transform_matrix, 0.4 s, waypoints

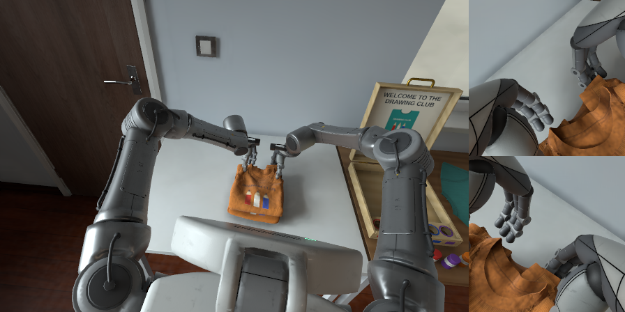R 724 -72 71, -26 9 -96, 96 15 -24, 50, tips 13 17 134, 25 84 136, 7 84 135, -11 85 131. L 739 43 72, -28 -9 -96, -93 26 25, 50, tips 13 -17 134, 25 -84 136, 7 -84 136, -12 -85 131. Base. Camera -30 19 863, 71 8 -70, 15 -99 4
right matrix: -0.124 0.958 -0.260 0.724 0.984 0.153 0.094 -0.072 0.130 -0.244 -0.961 0.071; gripper: 0.050; thumb: 0.013 0.017 0.134; index: 0.025 0.084 0.136; middle: 0.007 0.084 0.135; ring: -0.011 0.085 0.131
left matrix: -0.229 -0.933 -0.279 0.739 -0.960 0.264 -0.095 0.043 0.162 0.246 -0.956 0.072; gripper: 0.050; thumb: 0.013 -0.017 0.134; index: 0.025 -0.084 0.136; middle: 0.007 -0.084 0.136; ring: -0.012 -0.085 0.131
base: 0.000 0.000 0.000

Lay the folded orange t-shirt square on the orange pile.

right matrix: -0.134 0.974 -0.184 0.732 0.984 0.153 0.096 -0.070 0.122 -0.168 -0.978 0.071; gripper: 0.051; thumb: 0.013 0.018 0.134; ring: -0.011 0.084 0.132
left matrix: -0.243 -0.949 -0.203 0.746 -0.957 0.268 -0.107 0.042 0.156 0.168 -0.973 0.072; gripper: 0.051; index: 0.024 -0.086 0.134
